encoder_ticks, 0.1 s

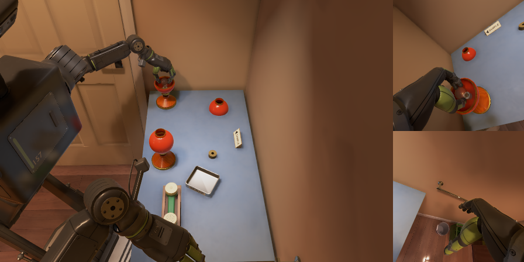R joints 77 41 -58 114 -125 99 -120, 497 -155 388, 0 0 -100, 100 0 0, 96, tips 15 -12 123, 21 106 124, 4 106 125, -13 107 122, -28 104 102. L joints -43 31 66 97 65 -64 -23, 155 653 142, -1 1 -100, -90 -43 1, 27, tips 15 -26 124, 24 -68 125, 6 -68 124, -10 -41 57, -22 -41 52. Torso joints 436. Base. Camera 609 -373 1054, -18 63 -75, 96 29 1
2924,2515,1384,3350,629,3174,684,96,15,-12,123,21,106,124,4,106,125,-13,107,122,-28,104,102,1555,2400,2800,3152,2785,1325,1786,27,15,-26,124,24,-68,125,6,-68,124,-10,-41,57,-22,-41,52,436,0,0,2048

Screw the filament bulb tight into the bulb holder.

2924,2515,1384,3350,629,3175,684,96,15,-12,123,21,106,124,4,106,125,-13,107,122,-28,104,102,1558,2397,2804,3164,2764,1319,1824,28,15,-24,124,24,-69,125,6,-70,125,-10,-40,58,-22,-41,53,436,0,0,2048
